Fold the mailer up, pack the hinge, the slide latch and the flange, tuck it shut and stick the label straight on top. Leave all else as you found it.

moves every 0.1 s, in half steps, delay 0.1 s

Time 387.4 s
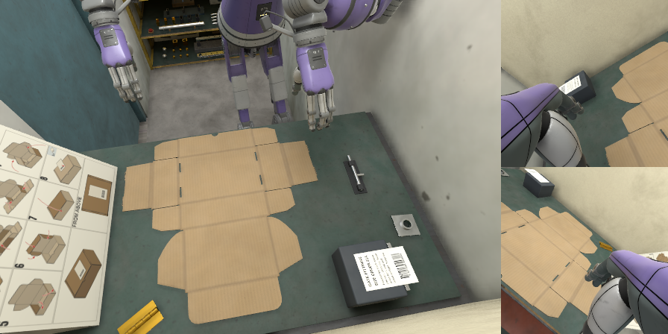C558 R421621396500600500529500404096t515488623i521606624m504606625r487607622e406533480 L530617364500600500471500596096t515512623i521394624m504394625r487393622e582590431

hold
R500492500e507484496 L500490500e494506501
R500476500498500498500e518458490 L500472500498500500500e482508504
R500456500e524432489 L498450500498500498500e473500508
R500444502e525424491 L498438502498500498500e466488511
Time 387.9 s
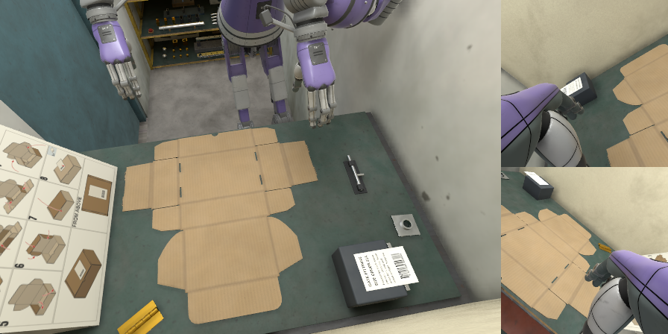C558 R421616396501600499529498404096t515488623i521606624m504606625r487607622e410526479 L530611364500600499471501596096t515512623i521394624m504394625r487393622e579591432

R498444502498500500500e519428492 L500442502e466482515
R498450500e512434489 L500452502e467480519
R500458500500500500500e509438484 L500460500e466478521
R500470498502500500500e507444476 L500474498e462482526
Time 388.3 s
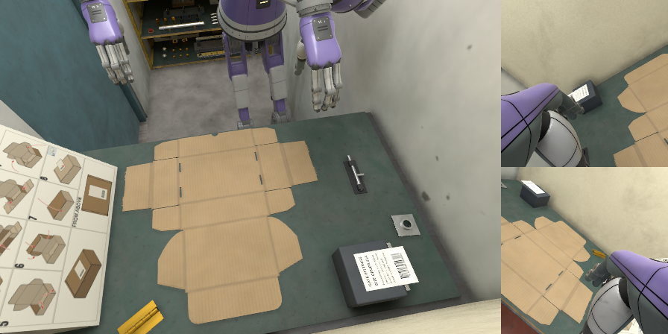C558 R421605396501600498529498404096t515488623i521606624m504606625r487607622e413512477 L530600365500600499471501596096t515512623i521394624m504394625r487393622e572586435

R500488498504500501500e504458471 L499498496502500502500e462496526
R500502498e503480477 L502512498e475510515
R502508500 L502514500502500500500
hold
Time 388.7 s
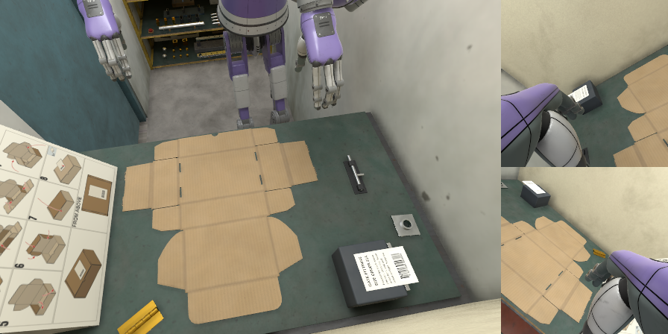C558 R421605396500600500529500404096t515488623i521606624m504606625r487607622e413507472 L530601364500600501471499596096t515512623i521394624m504394625r487393622e567587439

hold
hold
Lm500502500
Li498500500m500519499r500511501
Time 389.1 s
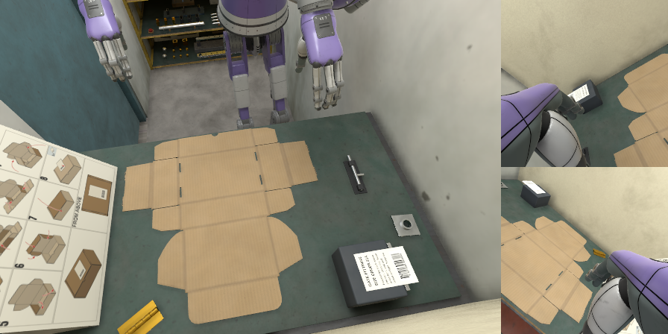C558 R421604396500600500529500404096t515488623i521606624m504606625r487607622e413507473 L530600364500600500471500596096t515512623i521394624m504394625r487393622e567587439

Li496500500m500544485r500542494
Li495500500m501555462r502564467
Lm502542456r503552448
Li498500500m502518468r503524455
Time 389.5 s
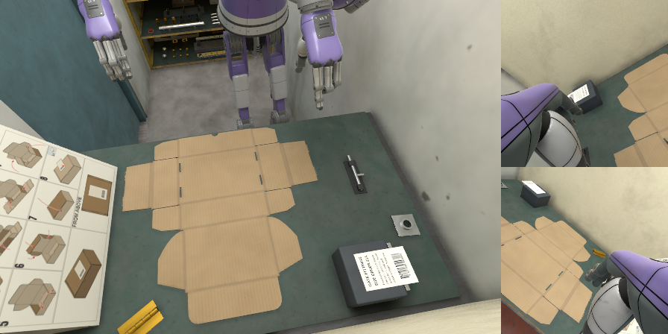C558 R421604396500600500529500404096t515488623i521606624m504606625r487607622e413507473 L530600364500600500471500596073t515512623i516395624m505452591r489457592e567587439

Lr501503475
Lm501501494r500500492
Lm500501496r500500496
Rm500498500
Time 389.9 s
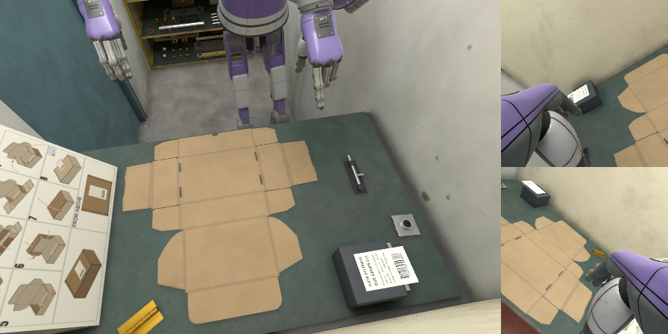C558 R421604396500600500529500404096t515488623i521606624m504606625r487607622e413507473 L530600364500600500471500596072t515512623i516395624m506457576r490460567e567587439

Ri498500500m500481499r500489501 Lm500500498
Ri496500500m500456485r500458494
Ri495500500m502444462r502436467
Rm502458456r503448447
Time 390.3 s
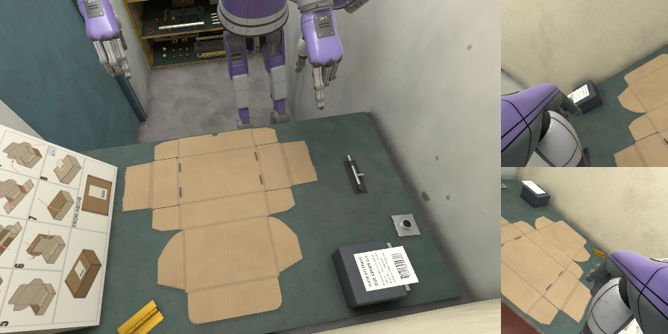C558 R421604396500600500529500404081t515488623i517606624m504562610r488564614e413507473 L530600364500600500471500596072t515512623i516394624m506457574r490460566e567587439

Ri498500500m502482468r502477457
Rr501496478
Rm500499494r500499493
Rm500500496r500500495
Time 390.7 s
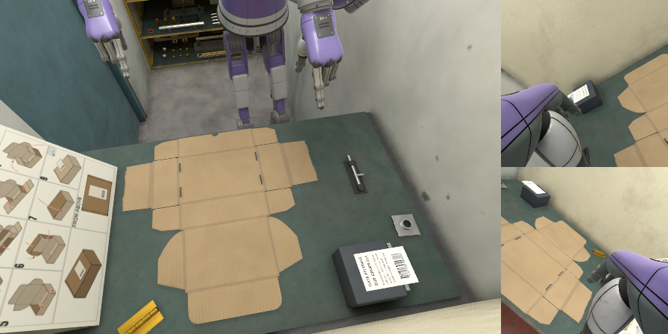C558 R421604396500600500529500404072t515488623i516605624m506544578r490539570e413507473 L530600364500600500471500596072t515512623i516394624m506456574r490460566e567587439

hold
R501502496r500501498
R502504491497502496500
R505508485495502495500
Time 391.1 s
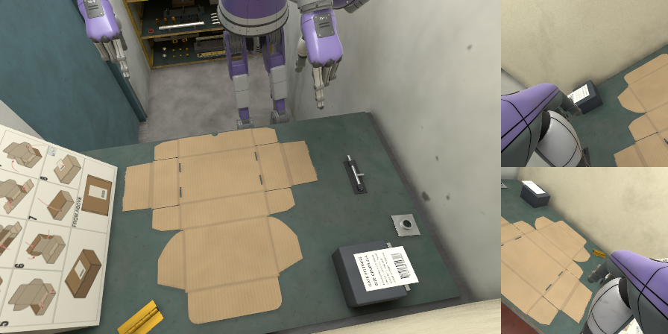C558 R421605395501600499528499404072t515488623i516605624m506544575r490540566e413507472 L530600364500600500471500596072t515512623i516394624m506456574r490460566e567587439

R506510478493502493500
R509516474490502492500
R512518467490504490500
R515520462487506488500
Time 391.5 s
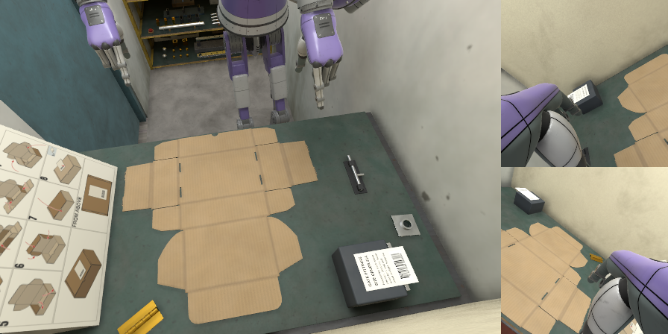C558 R423607389507600493526492404072t515488623i516605624m506544575r490540566e407513471 L530600364500600500471500596072t515512623i516394624m506456574r490460566e567587439

R516522458487508486500
R517526456484510483500
R521528453486512482500
R523530450486514480500
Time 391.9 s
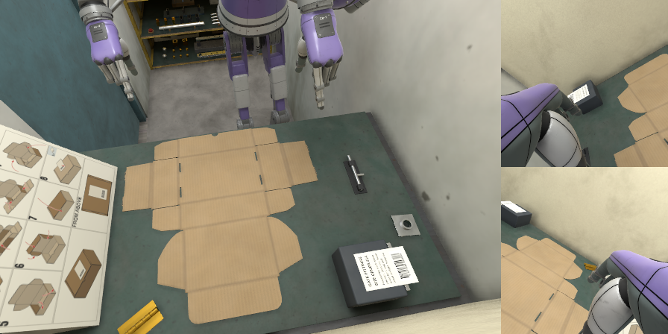C558 R427612380516597483518480404072t515488623i516606624m506544575r490540566e398526468 L530600364500600500471500596072t515512623i516394624m506456574r490460566e567587439

R528534447486516480500
R532536447487518478500e461604477
R534540448489518478500
R539542449491520477500
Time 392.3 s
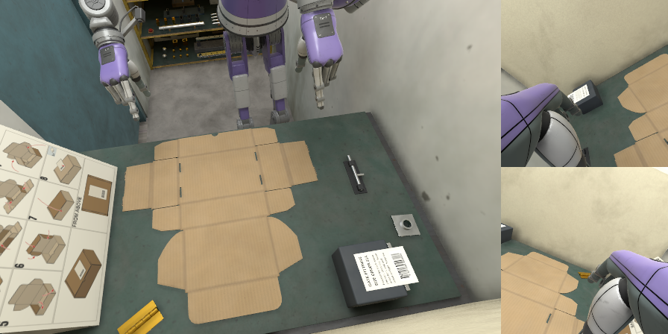C558 R434620368528592472503470405072t515488623i516606624m506544575r490540566e390545463 L530600364500600500471500596072t515512623i516394624m506456574r490460566e567586439

R543546452495522476500
R550548453499524474500
R554550456501524473500
R562552463505522474500e521626471
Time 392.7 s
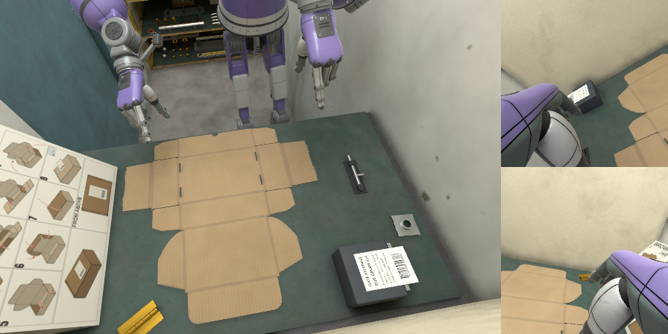C558 R443629359539585466482470406072t515488623i516606624m506544575r490540566e390571457 L530600364500600500471500596072t515512623i516394624m506456574r490460566e567586439

R571554469509522476500e534622468
R578552474512520477500e547618468
R586556480514518481500e558620472
R587550484514514487500e568608474
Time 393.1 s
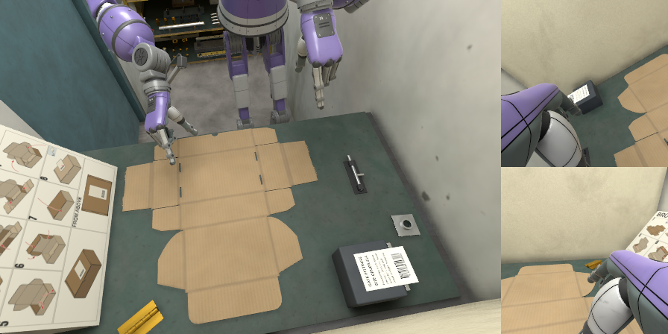C558 R459640353548581466465482408072t515488623i516606624m506544575r490540566e398595450 L530600364500600500471500596072t515512623i516394624m506456574r490460566e567587439

R589544486515508493500e578604474
R583532487513504503500e583590475
R580530490511498514500e591582475
R571514488509494523500e595566476
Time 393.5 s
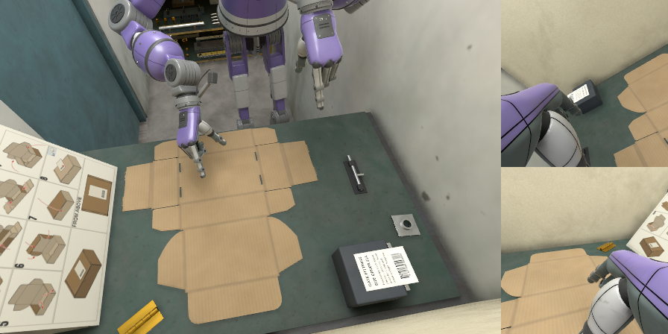C558 R476648350546585473462491408072t515488623i516606624m506544575r490540566e415614445 L530600364500600500471500596072t515512623i516394624m506456574r490460566e567587439

R564510491510490529500e598556478
R556508497511486533500e598546478
R553504501511484533500e596538480
R550500506513482532500e594528483
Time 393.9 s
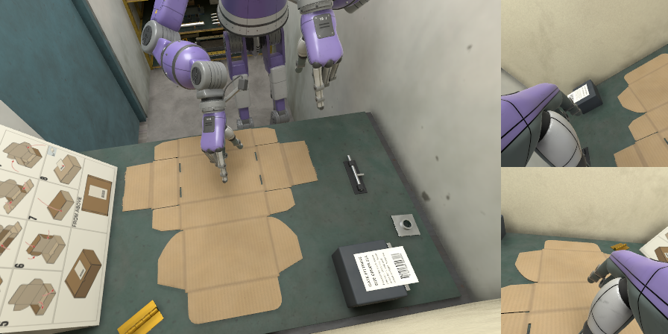C558 R488650349529594483473492404072t515488623i516606624m506544575r490540566e435624440 L530600364500600500471500596072t515512623i516394624m506456574r490460566e567587439

R548500513514482530500e589520486
R544498517516482527500e583512487
R543498522517480523500e576508491
R539496521516482519500e566504493
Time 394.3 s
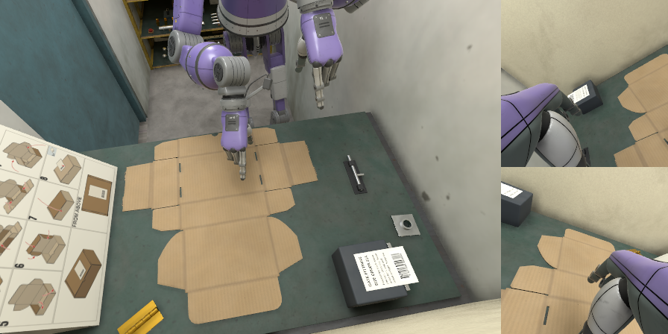C558 R497650353512599497487499401072t515488623i516606624m506544575r490540566e452627437 L530600364500600500471500596072t515512623i516394624m506456574r490460566e567586439

R535496521513484516500e558502494
R530496518513486514500e548500496
R526496517510488510500e538498496
R519496512507490507500e526498499
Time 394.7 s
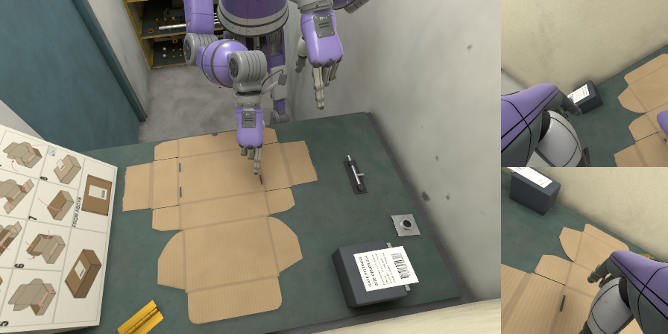C558 R503649357502600507497508400072t515488623i516606624m506544575r490540566e463627436 L530600364500600500471500596072t515512623i516394624m506456574r490460566e567587439

R512498508505494503500e518498500
hold
R500500502
hold
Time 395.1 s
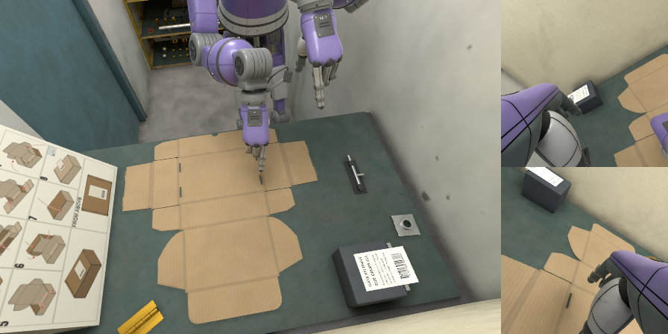C558 R504649359501600510500510400072t515488623i516606624m506544575r490540566e465627436 L530600364500600500471500596072t515512623i516394624m506456574r490460566e567586439

hold
hold
R500500500500498502500 B500499500
B500496500
R500500498500500500500 B500492499
